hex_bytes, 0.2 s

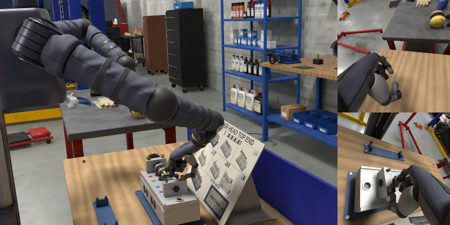R 17 529 1241, 0 100 0, -96 0 27, 8, tips 17 31 106, 17 65 108, 6 44 74, -10 41 65, -21 39 59. L -189 360 1669, 30 92 25, 78 -9 -61, 12, tips 17 -28 106, 17 -66 108, 6 -44 74, -10 -40 66, -21 -39 59. Base. Camera 1452, -1 23 97, 100 5 0

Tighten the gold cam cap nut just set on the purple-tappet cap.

8047FB80280481E87EFFF80284A7D380D7AE7D980080C7DF8007FF7DE8008007E8800800800800800800E0E800800800800800800800800800800800800800800800800800800
